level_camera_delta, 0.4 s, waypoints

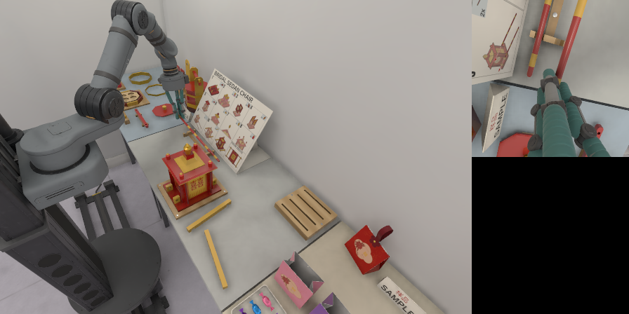R -233 673 966, 11 98 -16, 7 -17 -98, 17. Base. Camera 1505, 4 70 72, 100 -5 0

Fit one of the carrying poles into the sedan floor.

R462446478499500500496
